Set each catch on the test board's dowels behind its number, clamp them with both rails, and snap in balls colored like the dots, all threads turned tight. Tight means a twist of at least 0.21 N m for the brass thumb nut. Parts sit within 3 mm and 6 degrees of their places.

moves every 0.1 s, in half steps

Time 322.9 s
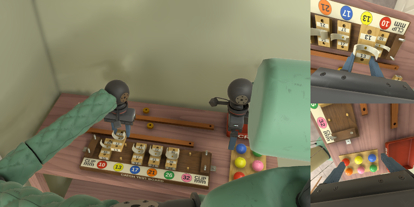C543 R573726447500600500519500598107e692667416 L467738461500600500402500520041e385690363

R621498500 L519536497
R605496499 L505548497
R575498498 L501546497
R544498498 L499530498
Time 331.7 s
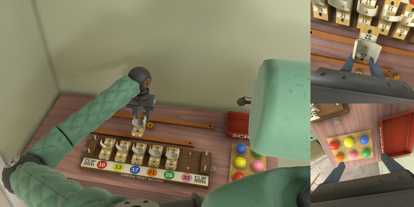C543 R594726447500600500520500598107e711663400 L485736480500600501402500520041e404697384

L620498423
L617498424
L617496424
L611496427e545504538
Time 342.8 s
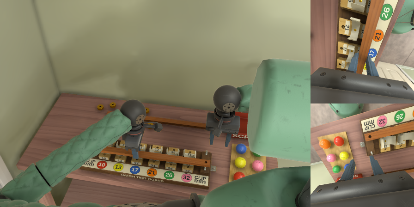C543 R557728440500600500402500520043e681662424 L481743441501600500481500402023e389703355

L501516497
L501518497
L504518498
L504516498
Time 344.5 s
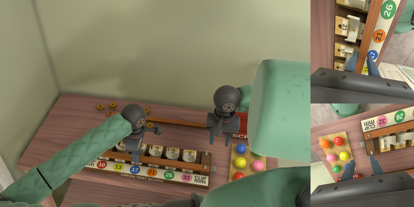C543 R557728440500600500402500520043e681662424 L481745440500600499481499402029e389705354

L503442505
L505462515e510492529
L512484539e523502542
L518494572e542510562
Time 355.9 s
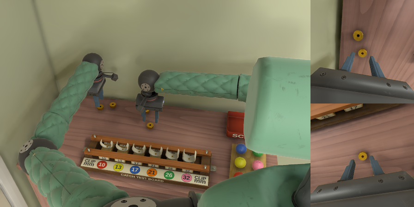C543 R493749491500600500402500520043e608672440 L434749522500600500480500402044e413691396

L501496497
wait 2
R500504496 L502502495
R498514496 L504512494
R498528496 L503526496
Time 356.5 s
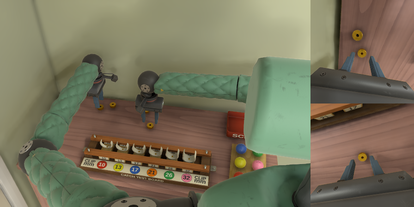C543 R493750491500600500402500520043e608672440 L434750522500600500480500402044e413692395

R502536499 L503534496
R504532498 L503530496
R504518498 L502518499
R504508498 L502506499
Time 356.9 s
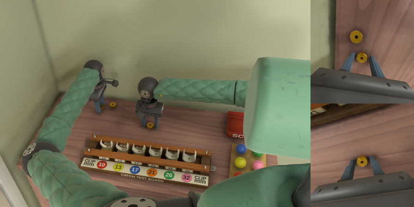C543 R493757491500600500402500520043e606676439 L434757522500600500480500402044e414695395

L501500497
hold
R501496497500500500476 L501496497500500500476
hold
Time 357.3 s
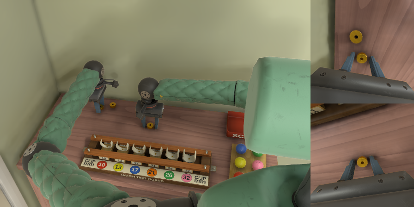C543 R493758491500600500402500520040e606676439 L434758522500600500480500402044e415695395

hold
hold
hold
hold
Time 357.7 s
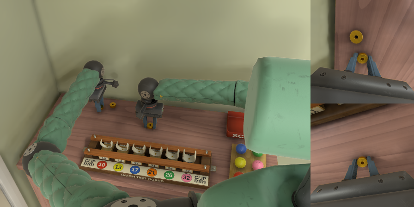C543 R493758491500600500402500520029e606676439 L434758522500600500480500402029e415695395

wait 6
L503494496
hold
L504494498
hold
hold
R504486496 L502486495
R508470489500496500500 L501470488500498500500e504488512
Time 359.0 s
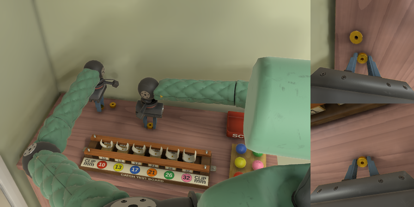C543 R493757491500600500402500520029e607676439 L434757522500600500480500402029e414695395

R523440471500482500500 L501442466500490500500
R541416448500468500500 L501418439500482500500
R562406427500454500500 L501418408500474500500
R575422407500442500500 L502438387500468500500
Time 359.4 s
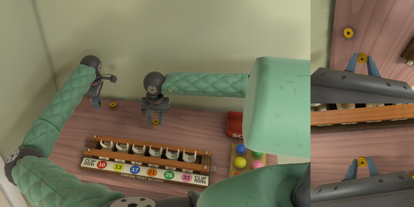C543 R501743481500600501400500498029e621668441 L434744510500600501492501400029e403693385

R582452399499436498500 L501466377497462499500e444510423
R585478397497434499500 L499488371497460499500
R584494398497434499500 L497498372497462499500
R584500398497434499500 L500500373499462498500
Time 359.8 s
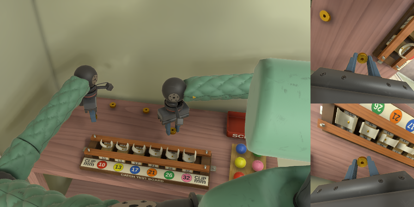C543 R516736463500600501409500458029e642662440 L434739487499600501516501401029e389694365

R587500397499432498500 L500500370500460500500e452498408
R585498397499434498500 L500498375498462501500e456490415
R585498397499436498500 L499498386497466499500e462488423
R578502405497440499500 L500502406497472499500
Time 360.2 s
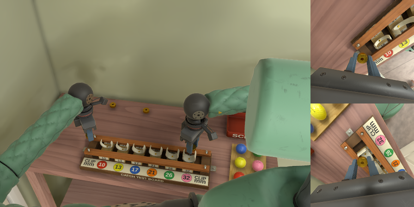C543 R533736441500600501439501421029e660659435 L433739461499600501543501410029e377692344

R560510428497454499500 L501506439499482498500
R540522451499468498500 L502510468499490498500
R523524475499482498500 L499506489
R509518491 L501502497
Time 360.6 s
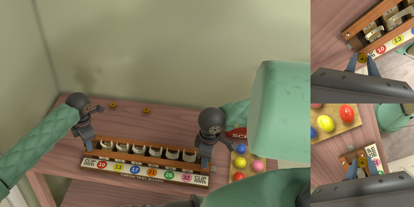C543 R544740428501600500466500406029e667660432 L433741450500600500553500415029e374690338

R503510496
hold
R503496496 L503494496501500502500
hold
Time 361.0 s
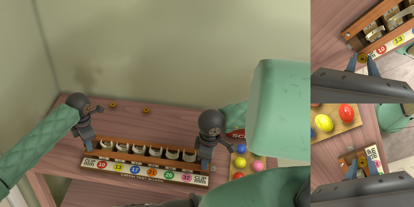C543 R545742427501600500467500406029e668660432 L433741450500600500553500415029e374690337

hold
hold
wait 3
L501496497
hold
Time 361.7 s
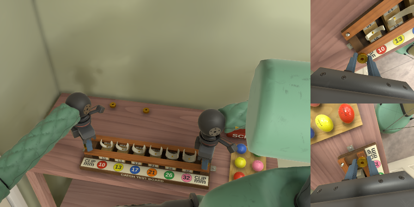C543 R545742427501600500467500406029e668660432 L433741450500600500553500415029e374690337

hold
hold
R502492499501500502500 L502502499
R504486498 L502508499
R507488496503500505500 L502512499
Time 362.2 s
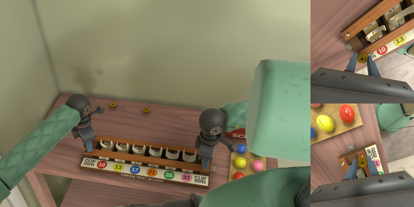C543 R545741427500600500467500406029e668660432 L433743450500600500553500415029e374691337

R509492496502500508500 L502512499
L502506499
hold
hold
hold
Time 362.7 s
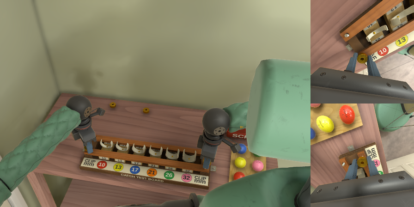C543 R546740427496600501467500406029e671660430 L433745450500600500553500415029e375691337

hold
R503502496
R504508498
R502512499
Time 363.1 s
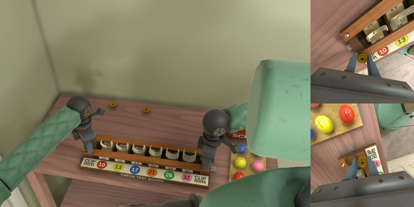C543 R546742427497600501467500406029e671661430 L433745450500600500553500415029e375691337

R501512497
R501508497
hold
hold
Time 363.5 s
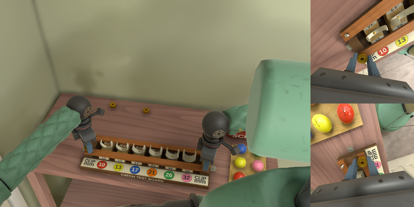C543 R546743427497600501467500406029e671662430 L433745450500600500553500415029e375691337

hold
R503498496503500501510
R504498498503500501508
R504498498500500500500
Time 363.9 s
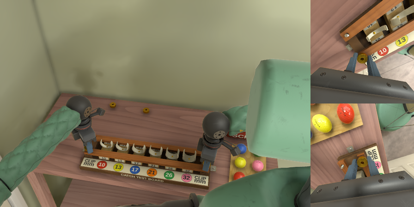C543 R546743427496600502467501406030e671662430 L433745450500600500553500415029e375691337

hold
R501496497
hold
R501500497 L502496499500524500500
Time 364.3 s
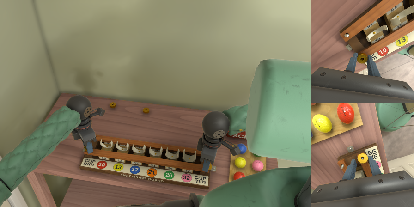C543 R546743427496600502467500406037e671662430 L433745450500600500552500414029e375691337

R500502500499500498500 L502496499500568500500
R498504501497500495500 L502496499500600500500
R496504502 L502496499500612500500
R498504501500502496482 L501496497500616500500e495478516
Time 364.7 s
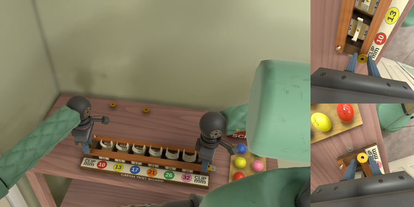C543 R545745428499600500467500406037e669662431 L433745450500600500483500402029e373688338

R502500499501504497500 L501496497500616500500
R504498498500528500500 L502496499500614500500
R503498496500566500500 L502496499500612500500
R501498497500596500500 L502496499500612500500
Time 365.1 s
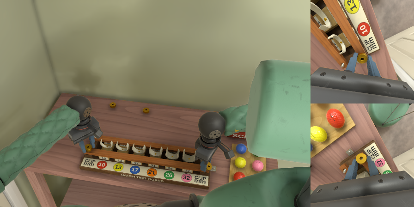C543 R545745428500600500437501422029e668665430 L433745450500600500415500448029e372683339

R502498499501608502500 L501496497500612500500
R502498499501610502500 L501496497500610500500
R503498496500610500500 L501496497500612500500
R501498497500612500500 L501496497500614500500e501488515
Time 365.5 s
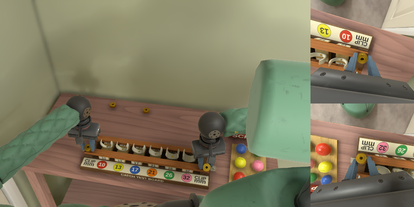C543 R545745428500600500400500492029e670674427 L433745450500600500404500527029e370680340

R502498499501612502500 L501496497500614500500
R502498499501612502500 L501496497500612500500
R503498496501612502500 L501496497500612500500
R503498496500614500500 L501496497500614500500
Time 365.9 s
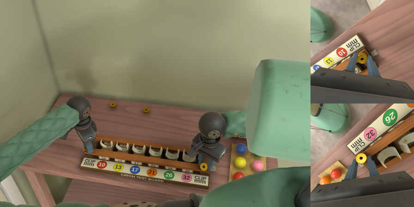C543 R545745428500600501427499568029e671684423 L433745450500600500455500589029e370676341

R501498497500612500500 L501496497500612500500
R502498499500614500500 L501496497500614500500e501490515
R501498497500612500500 L501496497500612500500
R501498497501614502500 L501496497500614500500
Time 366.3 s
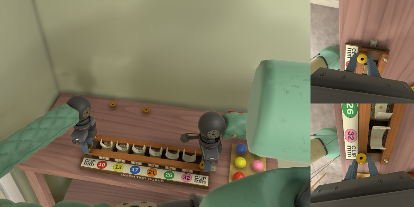C543 R545745428500600500502500600029e670694418 L433745450500600500536500593029e369673342

R502498499501612502500 L501496497500612500500
R504498498500612500500 L501496497500612500500
R501498497500614500500 L502496499500614500500
R501498497500610500500 L501496497500612500500
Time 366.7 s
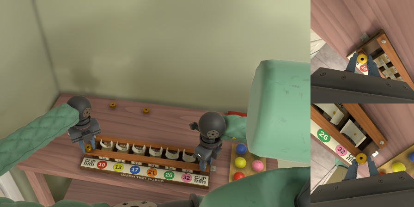C543 R545745428500600500575500566029e669705411 L433745450500600500593500536029e368671342

R502498499500612500500 L501496497502614499500e502492513
R502498499500610500500 L501496497500586500500
R501498497500614500500 L501496497500544500500
R503498496500614500500
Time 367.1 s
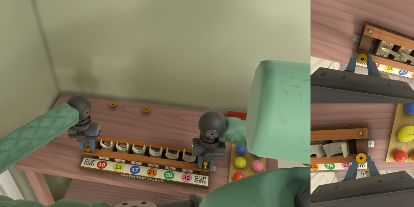C543 R545745428500600500599500489029e666717404 L433745450500600500599500487029e368669343

R502498499502610499500
R502498499502612499500 L501496497500500500500
R503498496500614500500
R503498496500588500500
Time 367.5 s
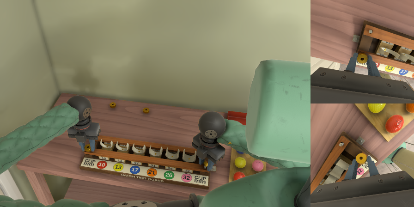C543 R545745428500600500560500420029e660730394 L433745450500600500599500486029e368669343

R501500497500542500500
R501500497
hold
hold
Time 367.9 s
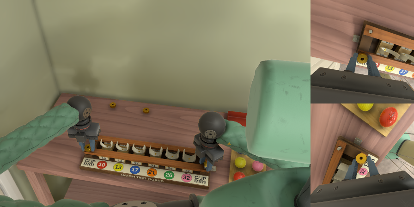C543 R545745428500600500551500414029e658733391 L433745450500600500599500486029e368669343

R502498499500496500510e502488513 L502498499500496500510
R502498499500488500508e513470527 L502498499500488500508
R502498499500464500500e523452542 L502498499500464500500
R502498499500442500500 L502498499500438500500
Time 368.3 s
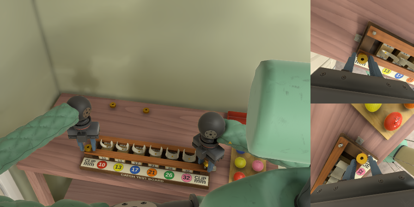C543 R545745428500600500566500425037e661727396 L433745450500600500600500505037e368670343

R504498498500426500500 L503496496500422500500
R503496496500410500500 L503496496500406500500
R503496496500400500500 L504494498500394500500
R501496497501398502500 L502496499501390502500
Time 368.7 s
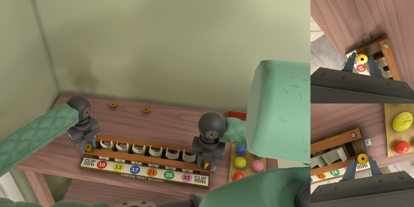C543 R545745428500600500599500483037e666716404 L433745450501600500572500570037e369672342

R501496497500396500500 L501496497501390502500e506512508
R502498499500394500500 L503496496500388500500
R502498499498396501500 L502496499500390500500
R501498497498394501500 L502498499500390500500
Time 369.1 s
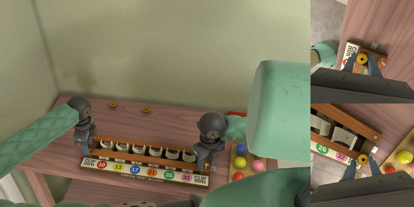C543 R545745428500600500582500557037e669705411 L433745450500600500498500600037e369674342

R501496497500394500500 L504498498500388500500
R501496497500394500500 L503496496500386500500
R501498497500394500500 L501496497500388500500
R501498497500394500500 L499496498500390500500
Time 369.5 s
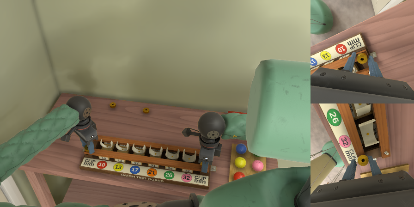C543 R545745428500600500527499596037e670695418 L433745450500600500432500573037e370677341

R504496498500394500500 L501496497500388500500e511520508
R504496498500394500500 L504496498500388500500
R502498499500394500500 L504496498500388500500
R501498497500396500500 L504498498500390500500
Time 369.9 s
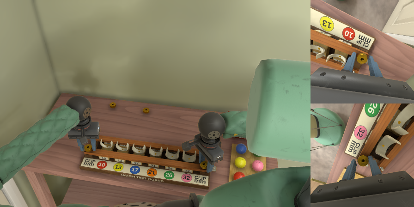C543 R545745428500600501443499582037e671685422 L433745450500600500401500489037e371680340

R501496497500396500500 L502496499500388500500e511522508
R501496497498396501500 L501496497500388500500
R504498498500394500500 L501496497500390500500
R504498498500392500500 L503498496500388500500
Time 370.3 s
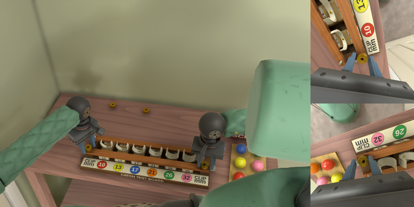C543 R545745428500600501402499518037e670676426 L433745450501600500440500420037e372684339

R501498497500396500500 L502496499500390500500
R502498499500394500500 L502496499500386500500e515526508
R502496499500394500500 L502496499500388500500
R502496499502394499500 L503496496500388500500
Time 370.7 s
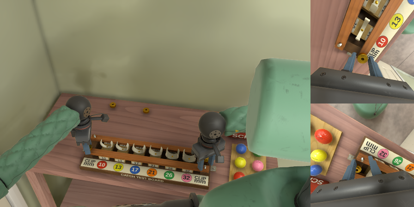C543 R545745428499600500418500443037e669667429 L433745450501600500518500402037e373688338

R503498496502412499482 L503498496498406501482
R503496496500456500500 L501496497500452500500
R502496499500506500500 L502496499501506502500
R502498499500558500500 L502496499501558502500
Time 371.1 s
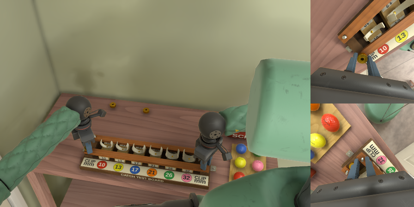C543 R545745428500600501430500429019e668663431 L433745450500600500538500408028e375691337

R501498497500592500500 L502496499500592500500
R503498496498606501500 L502496499500608500500
R504498498498610501500e503540487 L502496499500612500500e495480516
R504500498500612500500 L501496497500610500500
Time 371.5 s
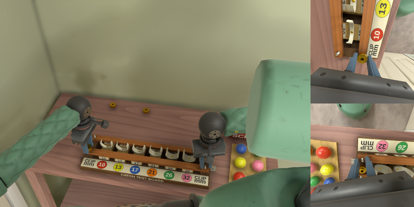C543 R545745428500600500400500500019e670671428 L433745450500600500462500408028e373686339

R502498499500612500500 L501496497502610499500
R501498497500614500500 L501496497500614500500
R501498497500612500500 L501496497500612500500
R501498497501612502500 L502496499502612499500
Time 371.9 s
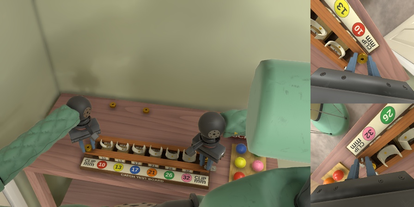C543 R545745428500600500433500575019e670681424 L433745450500600500406500467028e371682339

R502498499503614501500 L502496499500616500500
R501498497500610500500 L501496497500612500500e499484516
R501498497500610500500 L501496497500612500500
R502498499500612500500 L501496497500612500500
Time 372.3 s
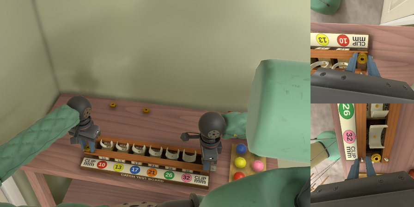C543 R545745428500600500499500600019e671691419 L433745450500600500407500538028e370678341

R501498497500616500500 L501496497500614500500
R504498498500614500500 L501496497500614500500
R504498498500612500500 L501496497500614500500
R502498499502612499500 L501496497500612500500
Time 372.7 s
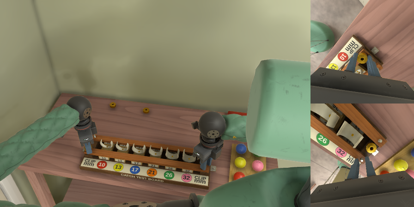C543 R545745428500600500581500559019e670702413 L433745450500600500477500597028e369675341

R501498497502612499500 L501496497500612500500
R501498497501612502500 L501496497500612500500
R501498497501612502500 L501496497500612500500
R501500497500612500500 L502496499500612500500e501490515
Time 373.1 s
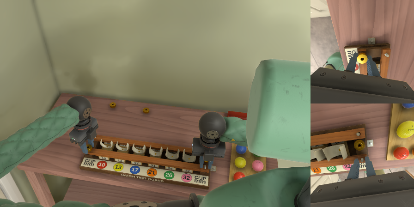C543 R545745428499600500598501480019e667714406 L433745450500600500556500583028e369673342

R502498499500612500500 L501496497500612500500
R502498499500614500500 L501496497500614500500
R501498497500614500500 L501496497500614500500
R503500496500614500500 L501496497500614500500
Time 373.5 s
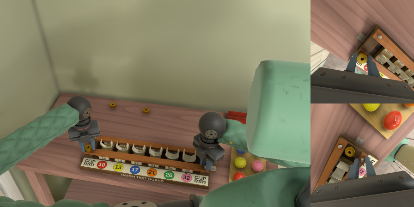C543 R545745428499600500550500413019e661727396 L433745450500600500599500513028e368670343

R503498496500596500500 L501496497500598500500
R504498498500552500500 L501496497500552500500
L502496499500516500500
hold
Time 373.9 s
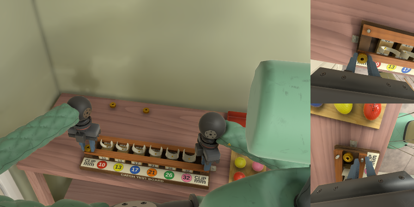C543 R545745428499600500518500402019e657734390 L433745450500600500598500479028e368670343

hold
R502496499502496499518e502484517 L501496497500496500510
R502496499502488499500e512466532 L501496497500488500508
R502498499500464500500e522448545 L501496497500464500500
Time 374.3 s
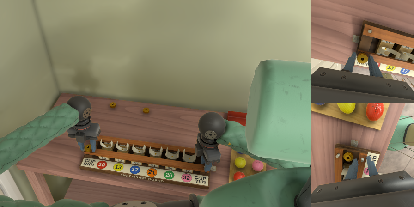C543 R545745428500600501525501403036e659731393 L433745450500600500599500486036e368669343

R501498497500440500500 L504498498500440500500
R503496496500424500500 L504498498500422500500
R501498497500408500500 L502496499500406500500
R502498499500394500500 L502494499500396500500
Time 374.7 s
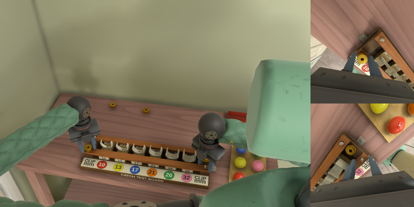C543 R545745428500600501577501436037e664720401 L433745450500600500588500547036e368671342

R502496499500386500500 L503496496500388500500e506512508
R501496497498388501500 L503498496501388502500
R504496498500388500500 L502496499501386502500
R504498498500388500500 L502496499500386500500
